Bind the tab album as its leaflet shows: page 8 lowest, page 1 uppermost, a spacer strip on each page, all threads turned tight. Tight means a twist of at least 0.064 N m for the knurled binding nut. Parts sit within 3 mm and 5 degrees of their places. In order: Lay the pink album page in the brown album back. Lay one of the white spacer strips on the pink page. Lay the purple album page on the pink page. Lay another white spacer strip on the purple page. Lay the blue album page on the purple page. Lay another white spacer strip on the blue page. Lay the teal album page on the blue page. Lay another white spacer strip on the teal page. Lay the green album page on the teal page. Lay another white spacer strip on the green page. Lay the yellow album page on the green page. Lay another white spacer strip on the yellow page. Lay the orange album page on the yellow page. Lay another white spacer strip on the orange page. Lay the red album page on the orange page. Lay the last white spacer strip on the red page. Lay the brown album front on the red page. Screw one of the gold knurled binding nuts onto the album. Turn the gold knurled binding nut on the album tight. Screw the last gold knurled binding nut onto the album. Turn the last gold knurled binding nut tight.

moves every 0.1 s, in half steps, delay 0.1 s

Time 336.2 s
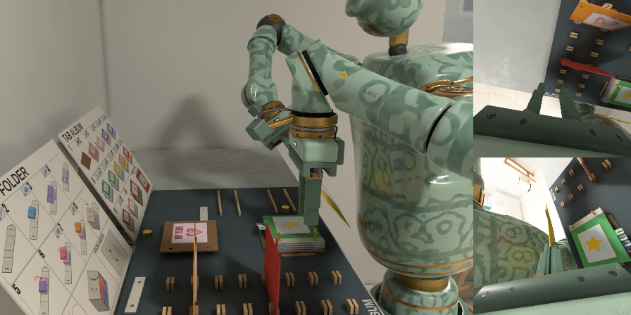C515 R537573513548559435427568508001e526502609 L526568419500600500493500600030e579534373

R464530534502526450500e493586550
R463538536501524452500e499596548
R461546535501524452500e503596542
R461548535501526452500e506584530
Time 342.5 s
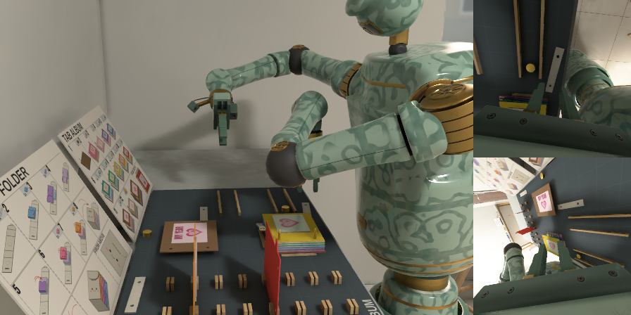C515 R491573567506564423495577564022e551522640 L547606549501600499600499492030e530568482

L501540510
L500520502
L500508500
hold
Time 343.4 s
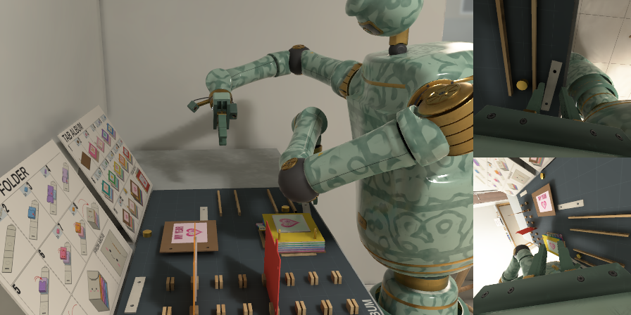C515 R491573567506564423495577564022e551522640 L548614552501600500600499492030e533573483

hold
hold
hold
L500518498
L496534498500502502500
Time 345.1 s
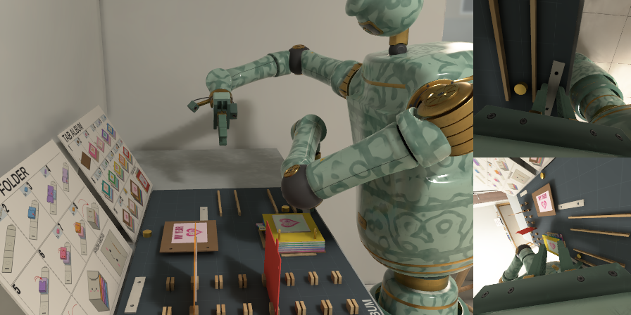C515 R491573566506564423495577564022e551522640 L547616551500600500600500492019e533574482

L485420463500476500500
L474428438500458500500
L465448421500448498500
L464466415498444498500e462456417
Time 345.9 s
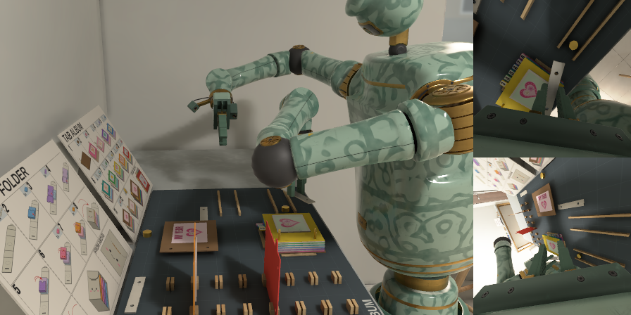C515 R491573566506564423495577564022e551522640 L534597523499600501583500556019e517555453

L484492417498442498500e496472412
L490498417498442500500e504478414
L496504418498442500500
L502508418498444498500
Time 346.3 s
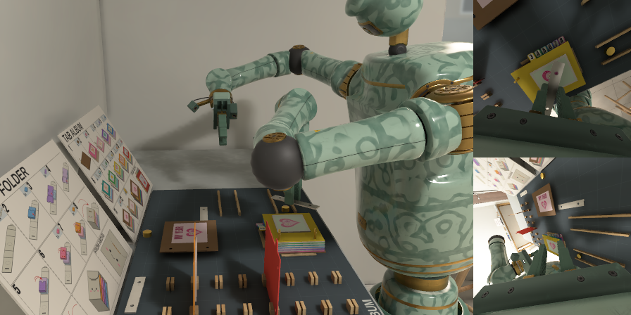C515 R491573566506564423495577564022e551522640 L532597503500600500548500588019e518550435

L506510418500444498500
L508510420500444500500e528494418
L507512422498444500500e534498420
L509514426498446500500e537498424
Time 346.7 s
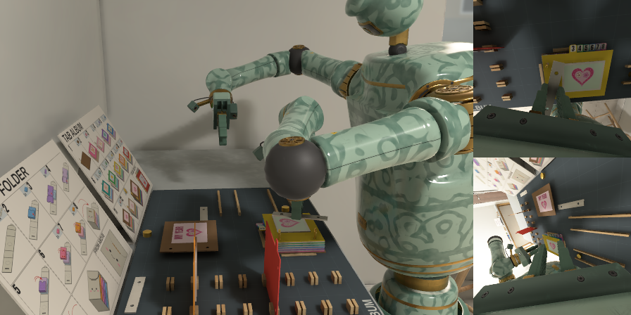C515 R491573566506564423495577564022e551522640 L533599489500600501514499599019e523548417

L506518444498460500500
L505522464498476500500
L501514484500490500500
L500504496500496500500
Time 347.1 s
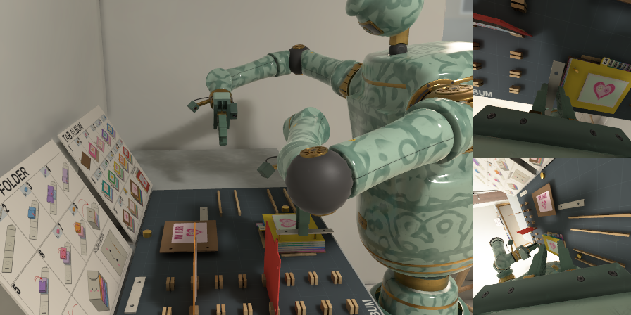C515 R491573566506564423495577564022e551522640 L534603480499600500493500600019e529550408

hold
hold
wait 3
L502500502
hold
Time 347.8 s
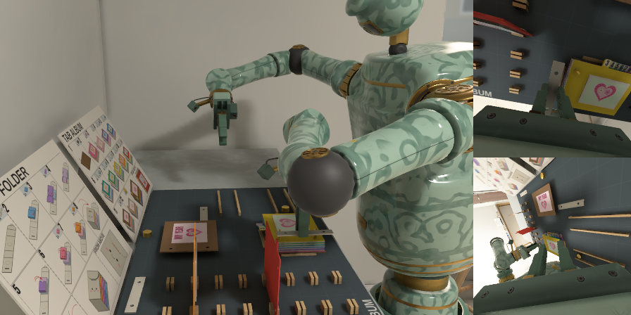C515 R491573566506564423495577564022e551522640 L534603480500600500493500600019e529549408

hold
hold
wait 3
L494500526
L489500549
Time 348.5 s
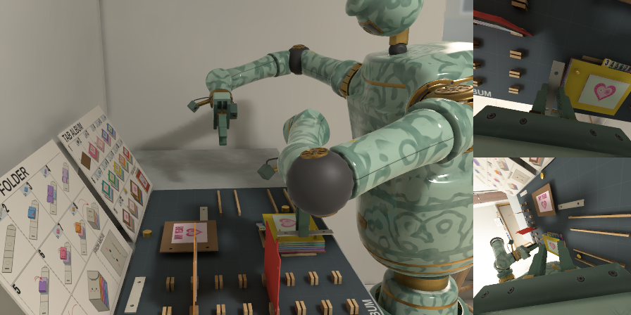C515 R491573566506564424495577564022e551522640 L533603484500600500493500600019e527549410

L488502553
L491502539
L495504520
L498506506
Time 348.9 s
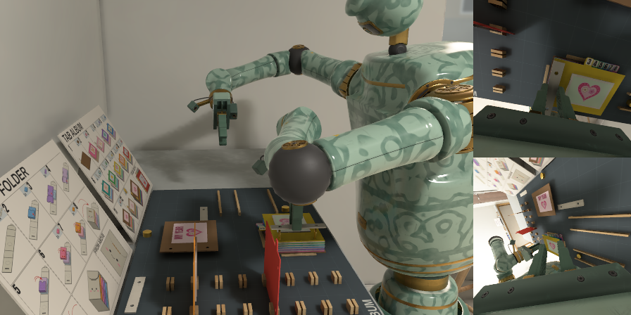C515 R491573566506564423495577564022e551522640 L531604491500600500493500600019e523549419

L502508500
L502508500e502514498
L502512500e504520498
L500516500
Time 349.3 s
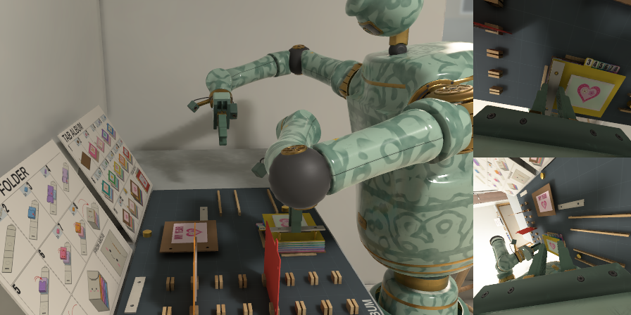C515 R491573566506564423495577564022e551522640 L531606491500600500493500600019e523552419

L500512500
hold
hold
hold
L502510500
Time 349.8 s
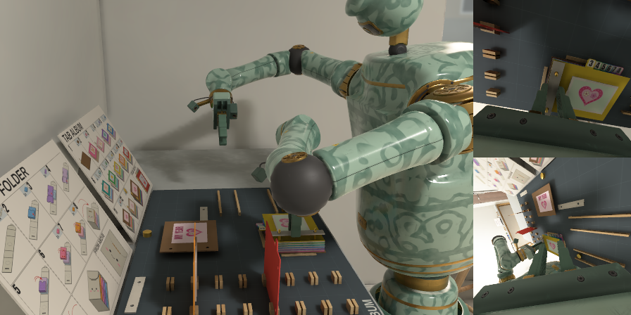C515 R491573566506564423495577564022e551522640 L531607491499600500493500600019e524554419

L502520500
L502516500
hold
hold
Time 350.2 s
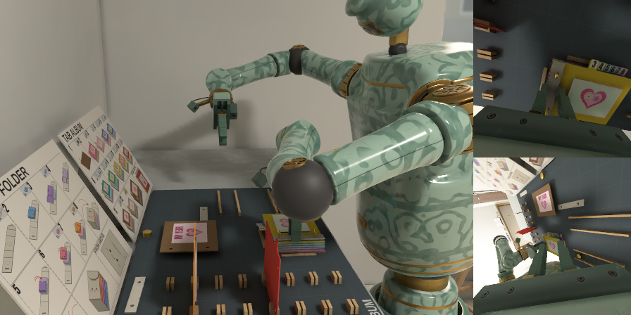C515 R491573566506564423495577564022e551522640 L531610491499600500493500600019e524556419

hold
L500498500500498500511
L500496500
L500496500
L500490498
L500460496
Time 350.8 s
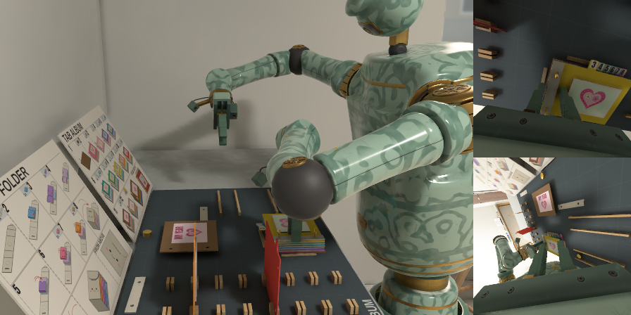C515 R491573566506564423495577564022e551522640 L531610491499600500492500600030e524555419

L501428490
L500404474e498422476
L499392456500502500500e513414457
L498392440e530414440
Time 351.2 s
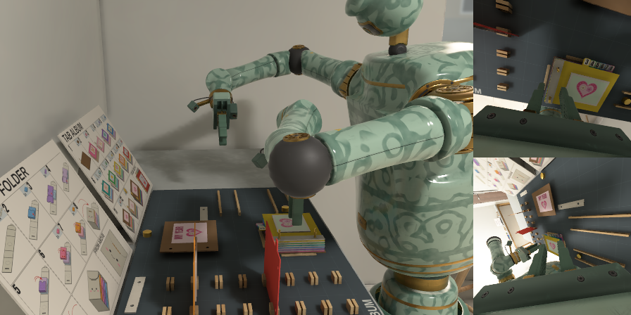C515 R491573566506564423495577564022e551522640 L531591486499600500493500600030e524540414

L497400426e547422425
L495426405e569452409
L494452387e589482400
L493472375
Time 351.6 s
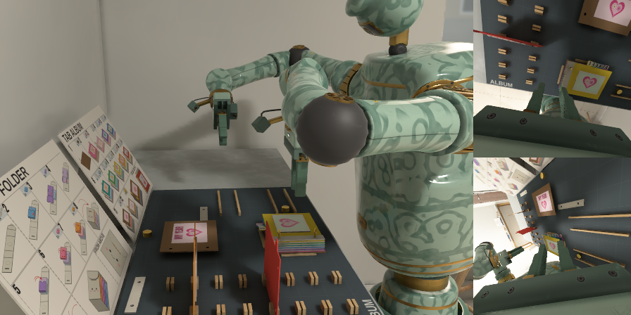C515 R491573566506564423495577564022e551522640 L529574467499600501493499600030e538529395

L493482371
L493486373
L493486373
L493486375
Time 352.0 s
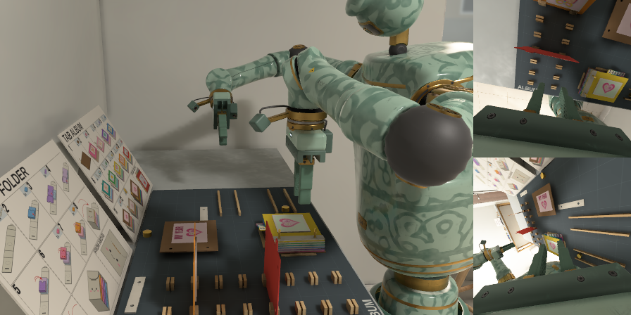C515 R491573566506564423495577564022e551522640 L528571444500600501493499600030e563531378

L494486381
L495490405
L496494436
L498496468
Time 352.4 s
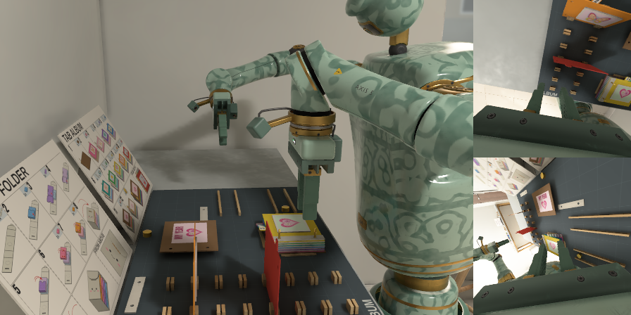C515 R491573566506564423495577564022e551522640 L527569422500600501493498600030e579532373

L501498488
hold
hold
L500500500
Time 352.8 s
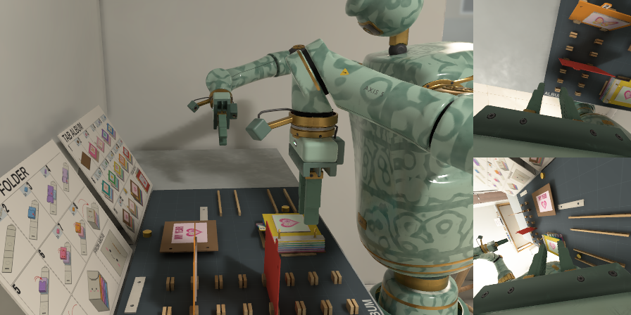C515 R491573566506564423495577564022e551522640 L526568419500600501493499600030e579532373

R500498498500500502500
R497492492496502506500
R491482483489502509500
R486474475483502511500
R478464466477504514500
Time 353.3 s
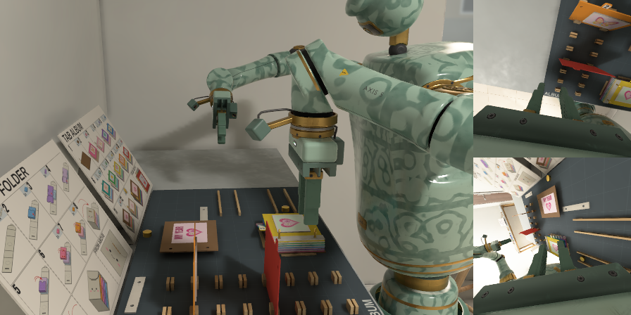C515 R488569562501557418491582557022e551523640 L526568419500600500493500600030e579532373

R473454462473506520500
R467444460468510524500
R460436463464514526500
R452428467462518525500
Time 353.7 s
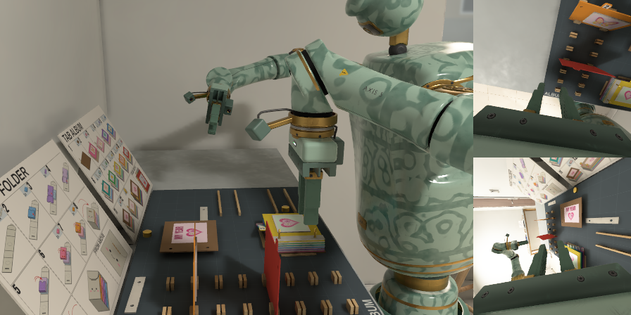C515 R482559555488539409481589541022e551526640 L526568419500600500493500600030e579532373

R446422476462524525500
R441420486464532526500e500512502
R436422500466538524500e502514502
R431428513469542518500e502518502
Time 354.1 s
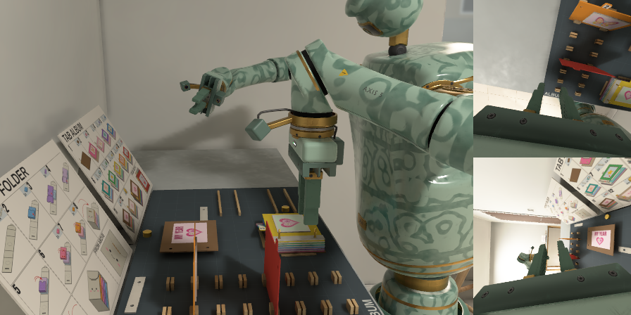C515 R467541551461508408470593521022e550528640 L526568419500600500493500600030e579532373

R430440527473546512500e502520502
R431456541480550505500e506522504
R436478550486550497500e506524504
R444498554493548489500e510522507
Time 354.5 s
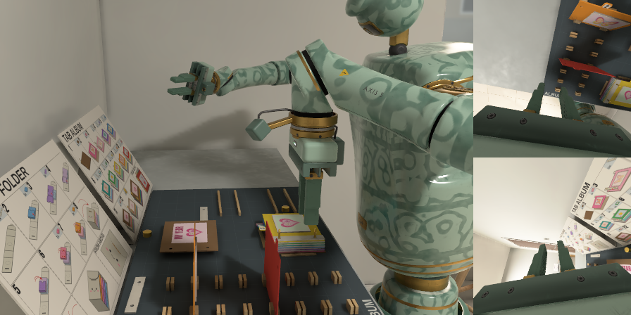C515 R454534558435496424474595518022e550532641 L526568419500600501493499600030e579532373

R456518555501544480500e506522502
R472536552506536472500e510522505
R487552547510528467500e510520505
R501564538517520463500e510518505
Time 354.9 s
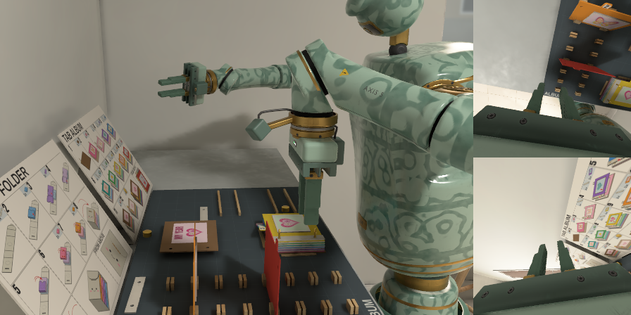C515 R448543570418516446501596527022e552537642 L526568419500600501493499600030e579532373

R520568525521510459500e508516503
R539568513521500459500e512514505
R554566504521490461500e510512503
R564560497519480463500e510514503
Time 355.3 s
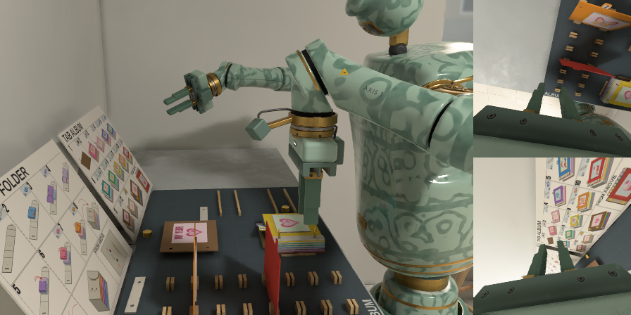C515 R455555573425543450524588540022e555540643 L526568419500600501493499600030e579532373

R571550489518474465500e508510503
R575540485516470469500e510508505
R577530483512466473500e508506503
R575520485510466477500e508506503
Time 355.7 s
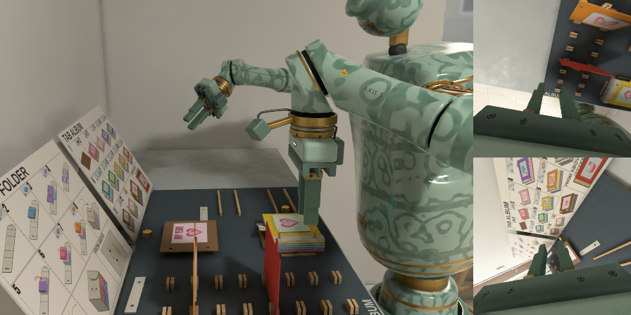C515 R473565570452565441532575557022e557542644 L526568419500600501493499600030e579532373

R569512487507466482500e506504502
R563508488505470486500e504506500
R553504492503472488500e506506502
R543500493503478492500e502504500
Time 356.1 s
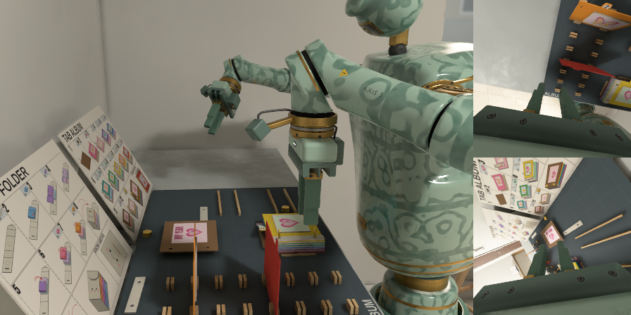C515 R484566568470571436527571565022e559542644 L526568419500600501493499600030e579532373

R532500494500484494500
R520500495500488496500
hold
R502498500
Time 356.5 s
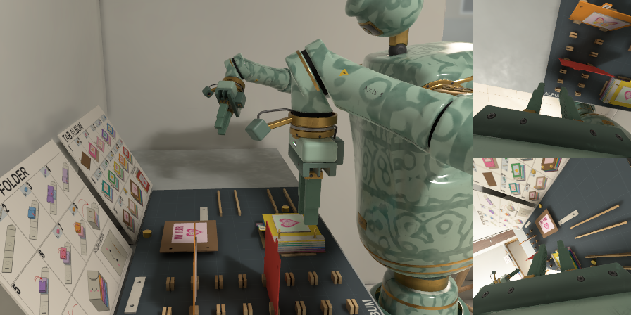C515 R489566567478572434523570568022e559543644 L526568419500600501493499600030e579532373

hold
hold
R498506474499492510503
R496512446499482520500
R491516421498472530500
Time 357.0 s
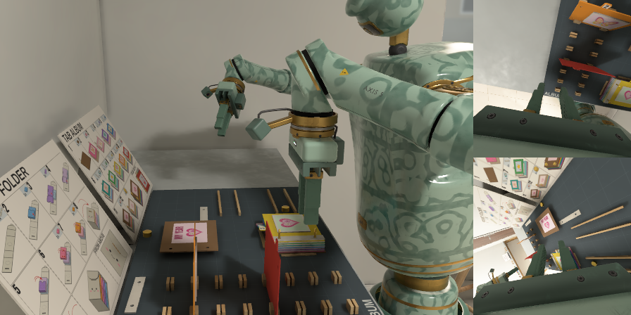C515 R488568560477569432510572569025e556545643 L526568419500600500493500600030e579532373

R490518409497466536500
R491520399497464540500
R491520399495464540500
R491518399495464540500
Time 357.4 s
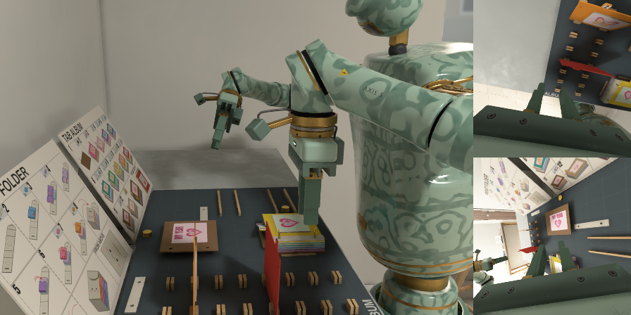C515 R485572539478561424472571565025e545555635 L526568419500600500493500600030e579532373

R491520401497464540500
R491520399497464540500
R491520401495464540500
R493520399495464540500
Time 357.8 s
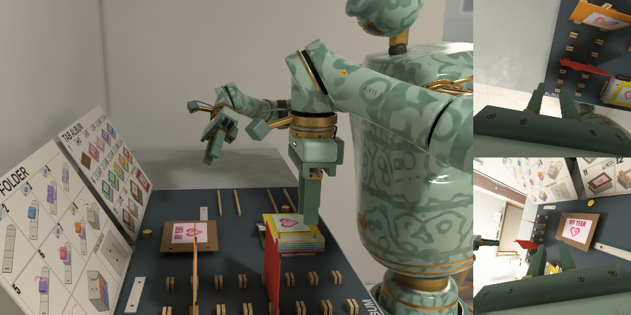C515 R483577517483553417437559550025e534567621 L526568419500600500493500600030e579532373

R493522401497466540500
R493522401497466540500
R493522401495464540500
R493522401495464540500
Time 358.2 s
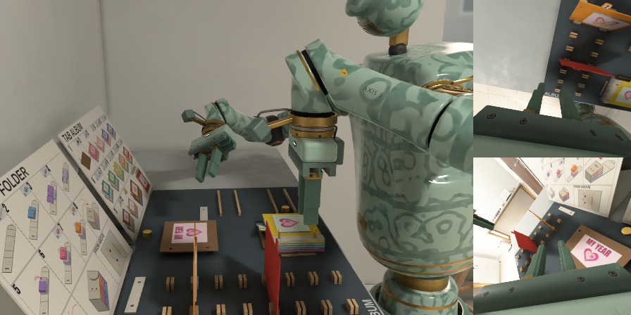C515 R482581499490548413415541532025e527576604 L526568419500600500493500600030e579532373

R493522401497464540500
R491522401497466540500
R493522401497466540500
R495526405497468536500
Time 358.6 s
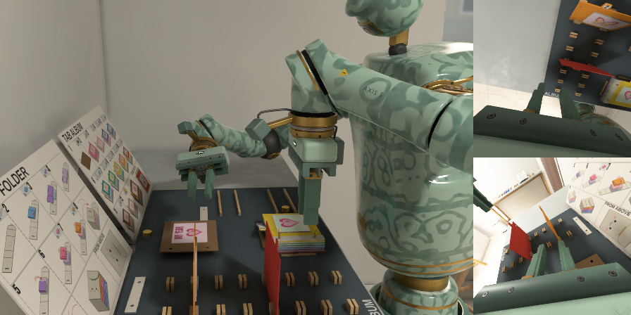C515 R480586475502544410401512503025e522580583 L526568419500600500493500600030e579532373

R496526412498474530500
R499526426499486520500
R502524440499494510500
R501518462
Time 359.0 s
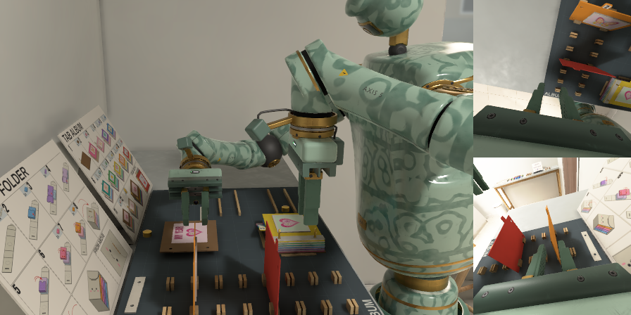C515 R480591461507544410400500493025e521580567 L526568419500600500493500600030e579532373

R500512476
hold
R500502498
hold
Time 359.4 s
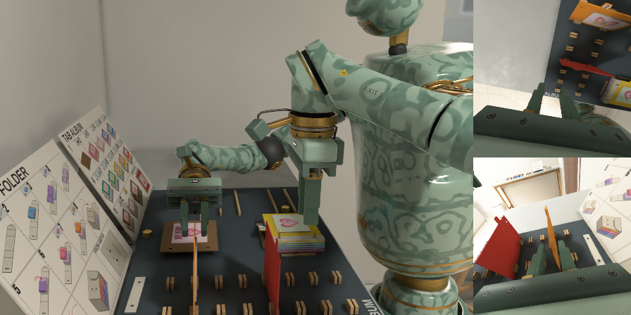C515 R480593458506544410400500493025e521580563 L526568419500600501493499600030e579532373

hold
R502498500500500500475
hold
hold
hold
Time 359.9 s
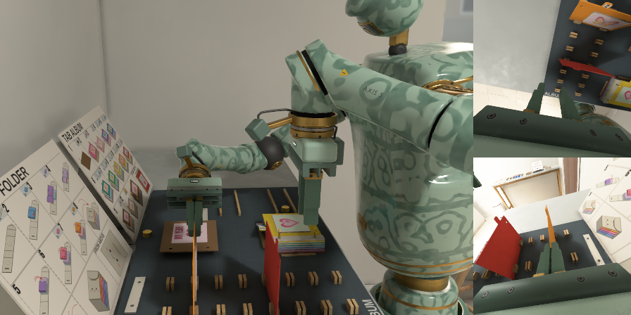C515 R480593458506544410400500493001e521580563 L526568419500600501493499600030e579532373

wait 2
R502474502
R501450510500500498500
R499432546500500496500
R496432586501500492500
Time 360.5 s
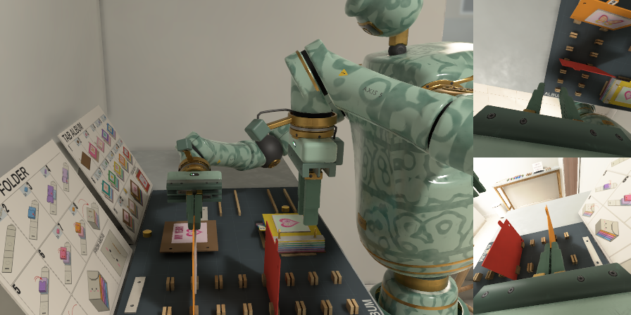C515 R480586460507544410400501493001e519577567 L526568419500600501493499600030e579532373

R494444614501500484500
R493458626502498476500
R495476632502498470500
R499492628503500464500
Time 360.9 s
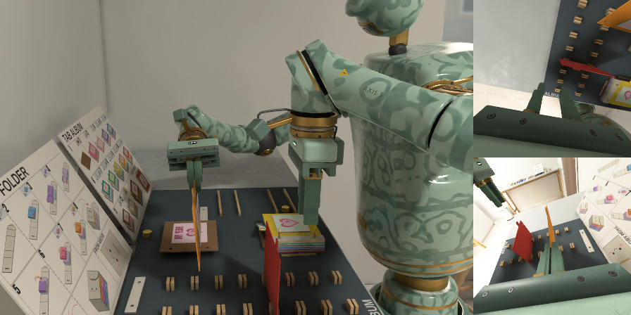C515 R479576484512544411401513493001e518573587 L526568419500600501493499600030e579532373

R518504610505502454500
R542510585510504447500
R558514562512504445500
R565516551514506443500
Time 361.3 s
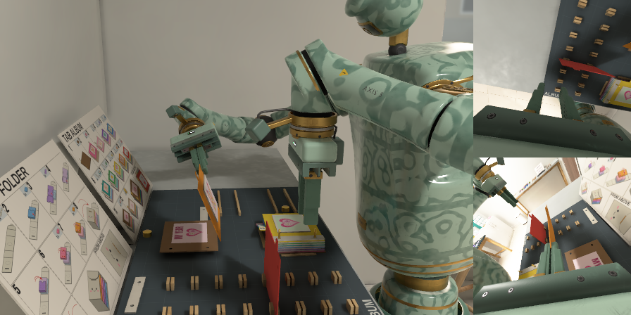C515 R484577505524542412411545498001e523571602 L526568419500600501493499600030e579532373

R565518545514506443500
R567520543514506443500
R567524543514506443500
R565524543514506445500
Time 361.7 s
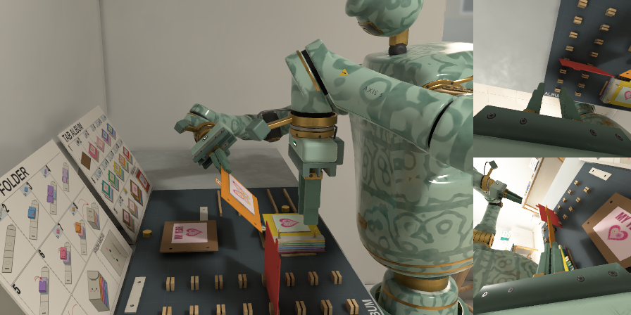C515 R498580514536539415436577508001e529571613 L526568419500600501493499600030e579532373

R567530543514506445500
R565534543514508445500
R563540543514508445500
R559540538512506447500
